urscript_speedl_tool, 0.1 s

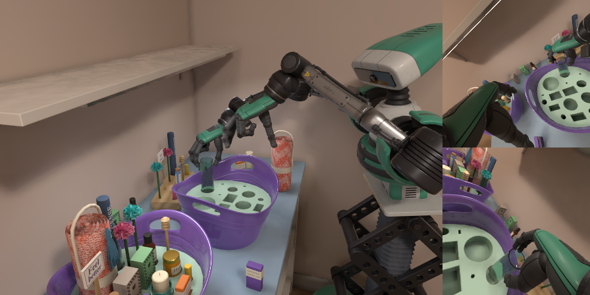R -62 465 1029, -15 98 -9, -92 -17 -35, 54, tips 15 12 124, 24 81 125, 7 81 125, -10 40 61, -22 40 55. L 69 305 796, 0 100 0, 99 0 -15, 96, tips 15 12 123, 24 -105 124, 6 -106 125, -10 -40 66, -22 -39 60. Base. Camera 684, -1 37 93, 100 2 0

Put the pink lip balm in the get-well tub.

speedl(in_tool([0.002, 0.015, -0.076, 0.00, 0.00, 0.00]), a=5) # right
rq_move(111) # right
set_thumb([0.000, 0.000, 0.000]) # right
set_index([0.000, 0.000, 0.000]) # right
set_middle([0.000, 0.000, 0.000]) # right
set_ring([0.000, 0.000, 0.000]) # right
set_little([0.000, 0.000, 0.000]) # right
speedl(in_tool([0.000, 0.000, 0.000, 0.00, 0.00, 0.00]), a=5) # left
rq_move(0) # left
set_thumb([0.000, 0.000, 0.000]) # left
set_index([0.000, 0.000, 0.000]) # left
set_middle([0.000, 0.000, 0.000]) # left
set_ring([0.000, 0.000, 0.000]) # left
set_little([0.000, 0.000, 0.000]) # left
set_base([0.000, 0.000, 0.00])
